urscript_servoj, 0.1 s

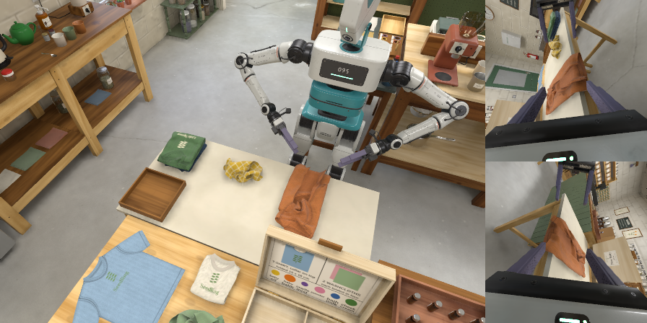R joints -2 69 -49 125 -165 -3 -40, 360 -109 876, 52 78 -34, 53 2 85, 101. L joints -16 68 -36 126 -165 -3 -42, 354 127 875, 57 -75 -35, -53 -1 -85, 101. Torso joints 396. Base. Camera 1424 68 2018, -59 -26 -76, -40 91 0
servoj([-0.0295, 1.2059, -0.8515, 2.1792, -2.8823, -0.0553, -0.6909]) # right
rq_move(54) # right
servoj([-0.2777, 1.1933, -0.6206, 2.2075, -2.8801, -0.0451, -0.7282]) # left
rq_move(54) # left
set_torso([0.396])
set_base([0.000, 0.000, 0.0000])

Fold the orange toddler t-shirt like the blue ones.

servoj([-0.1964, 1.0878, -0.7468, 2.0658, -2.8870, -0.1885, -0.9239]) # right
servoj([-0.3766, 1.0637, -0.5841, 2.0852, -2.8870, -0.1944, -0.9596]) # left
